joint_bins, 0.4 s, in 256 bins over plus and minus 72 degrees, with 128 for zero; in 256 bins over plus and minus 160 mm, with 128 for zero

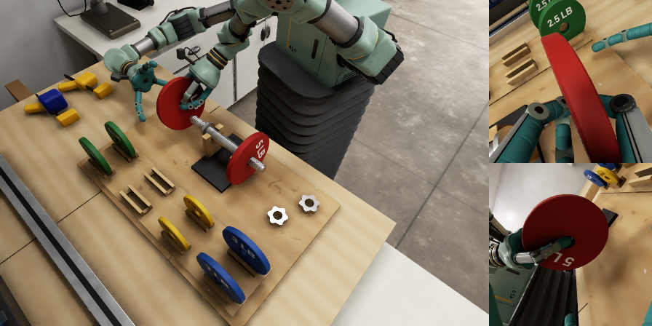R joints 62 40 -62 63 -56 105 -124, 530 -143 121, -26 97 0, 0 0 -100, 142, tips 0 -100 135, 86 50 135, -86 50 135. L joints 133 -11 -127 118 -137 75 36, 505 -62 129, 77 0 -64, 10 -99 12, 5, tips 0 12 144, -8 2 138, 5 -10 143. Torso joints 477. Base. Camera 720 585 738, -33 -49 -81, -83 55 1

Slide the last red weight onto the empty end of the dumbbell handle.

127 128 129 130 129 126 130 255 128 128 128 128 128 128 128 128 128 126 129 128 130 121 130 136 51 128 128 128 128 128 128 128 128 128 128 128 128 128
